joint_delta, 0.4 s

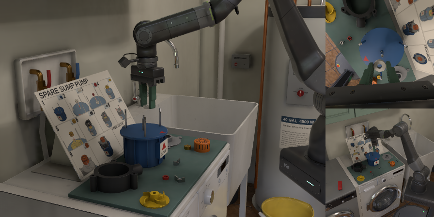R joints 16 42 66 0 73 -46, 596 -223 208, -1 0 -100, 50 -87 0, 29. Torso joints 503. Camera 855 976 530, -24 -93 -27, -97 25 -1

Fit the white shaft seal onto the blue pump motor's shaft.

R498523480501494502472
